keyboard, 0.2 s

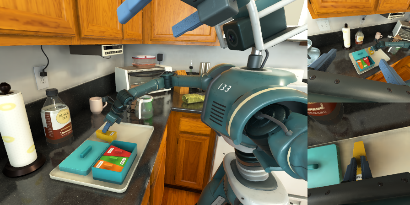R -235 426 778, -51 86 9, 18 0 98, 12. L 3 -30 300, -67 41 61, 71 11 70, 110. Base. Camera 1398, 1 33 94, 100 -2 0

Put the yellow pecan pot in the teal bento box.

R> r12 x3
